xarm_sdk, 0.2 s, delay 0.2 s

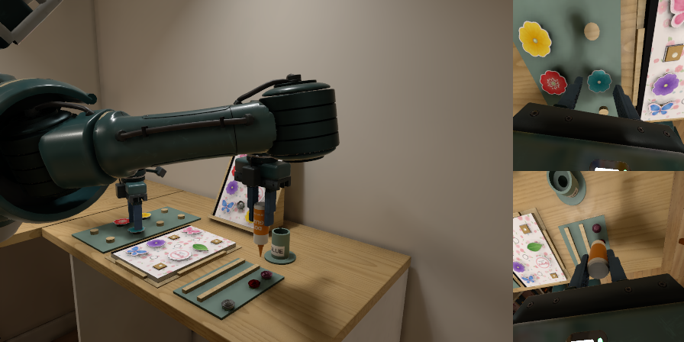R 434 -267 148, 1 0 -100, -1 -100 0, 30. L 416 164 34, 0 0 -100, -36 -93 0, 56. Base. Camera -149 -717 419, 76 61 -23, 63 -78 2
right.set_servo_cartesian([434.0, -267.5, 148.0, -179.9, -0.4, -0.4])
right.set_gripper_position(235)
left.set_servo_cartesian([415.9, 164.5, 34.2, 179.8, 0.1, -21.3])
left.set_gripper_position(429)
base.move(0.0, 0.0, 0.0)

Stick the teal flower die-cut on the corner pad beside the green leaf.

right.set_servo_cartesian([434.0, -267.5, 149.0, -179.8, -0.4, -0.4])
right.set_gripper_position(196)
left.set_servo_cartesian([416.9, 163.3, 27.5, 179.9, 0.2, -21.4])
base.move(-0.2, 0.0, 0.0)
